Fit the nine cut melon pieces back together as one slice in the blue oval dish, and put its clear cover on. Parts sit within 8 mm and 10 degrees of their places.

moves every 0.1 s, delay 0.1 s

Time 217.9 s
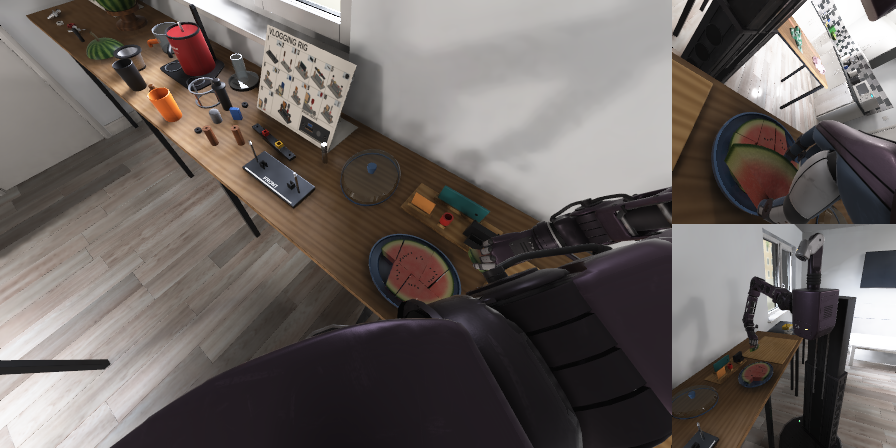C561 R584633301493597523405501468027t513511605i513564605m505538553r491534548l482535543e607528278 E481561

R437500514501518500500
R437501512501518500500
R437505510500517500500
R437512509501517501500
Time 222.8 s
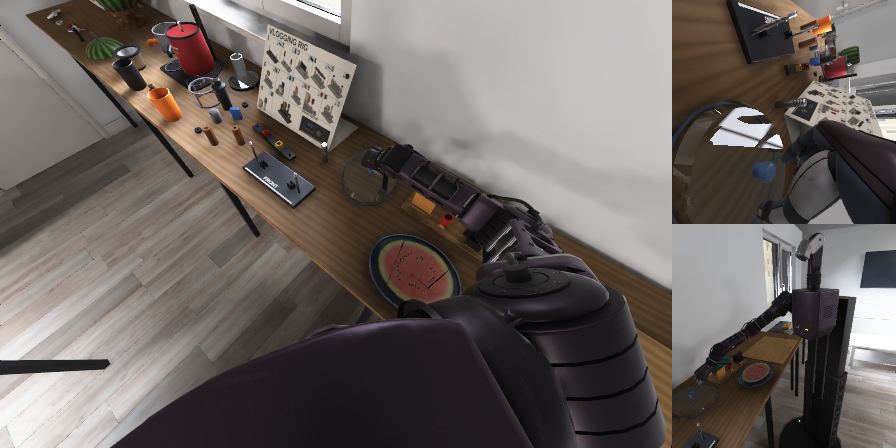C561 R531644382537583541421505561030t513509605i513569605m505536562r492534555l482533550e575596299 E481561

R497514522507503499500
R499508508
hold
hold
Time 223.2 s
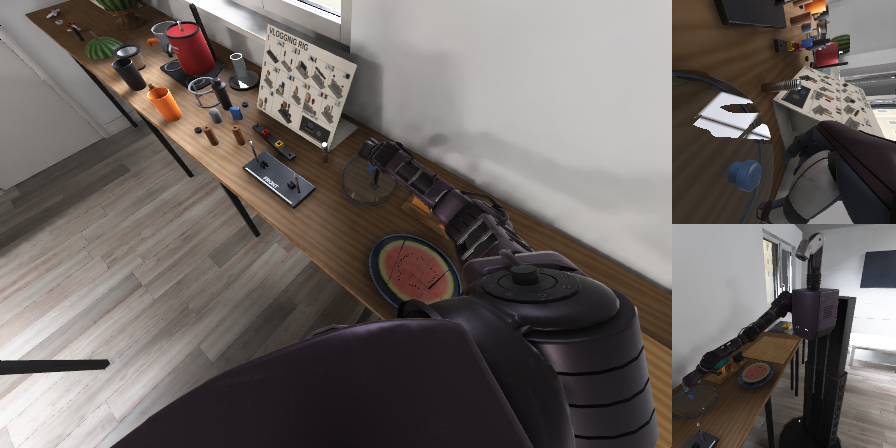C561 R530649393540579547424500565031t513509605i513569605m505536562r492534555l482532550e565599303 E481561

hold
hold
hold
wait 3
R499507498
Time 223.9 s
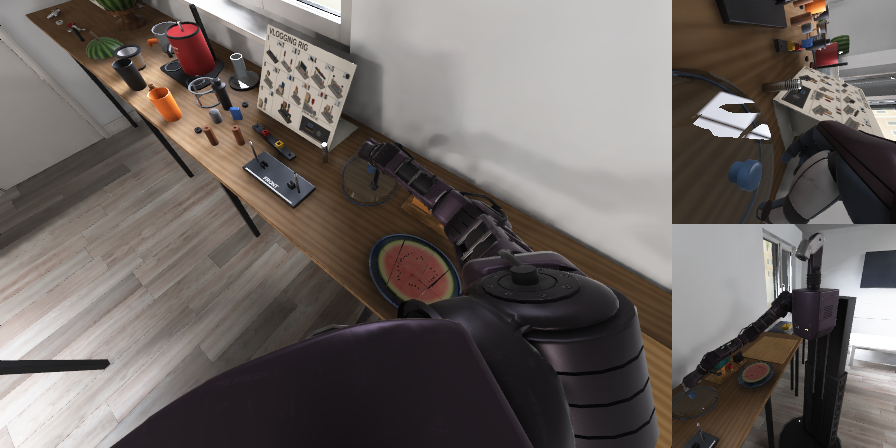C561 R530649393540579547424500565031t513509605i513569605m505536562r492534555l482532550e565599303 E481561

R499515498
R499517498
R499514499500500499500t500505500i500495500
R499510499
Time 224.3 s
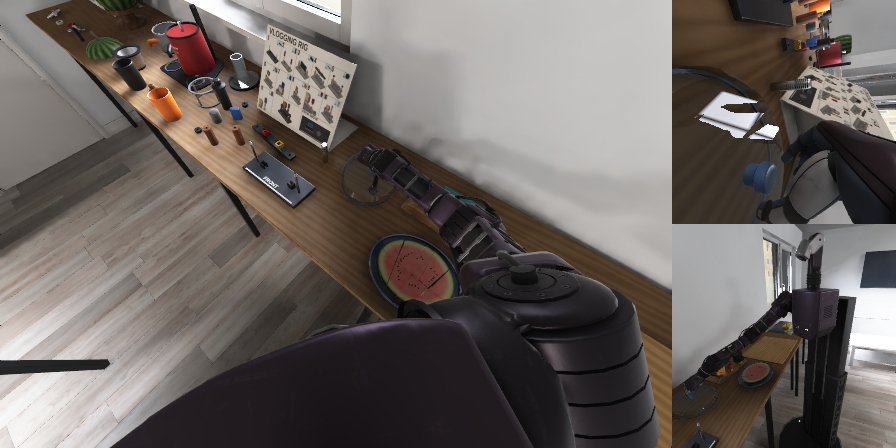C561 R530654393540579547424500565031t513509605i513569605m505536562r492534555l482532550e563601303 E481561

R499506499t500505500i500495500
Rt500501500i500498500
Rt500506499i501493499l500500499
Rt500503500i500498500l501500500
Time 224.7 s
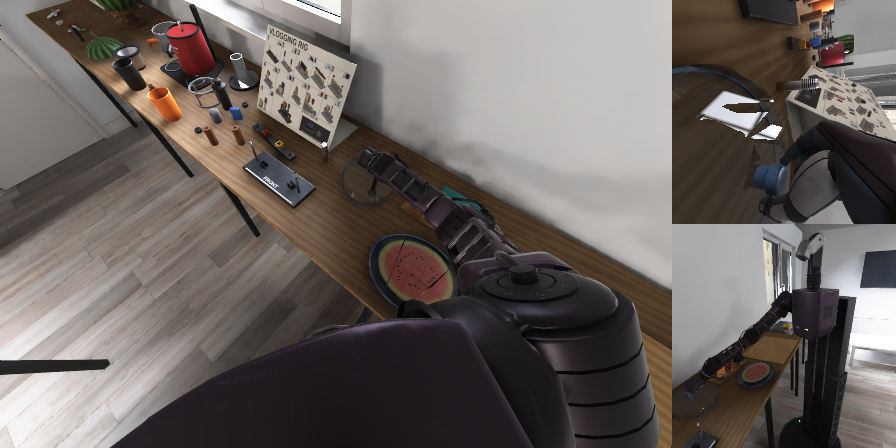C561 R530657393541578547424500565023t513514605i513563605m505536562r492534555l482532550e561602303 E481561

Rt500507499i500493499
Rt500499500i500502500
Rt500501500i500496500
Rt500504500
Rt501512498i501488498m500500498r500500498l500500499
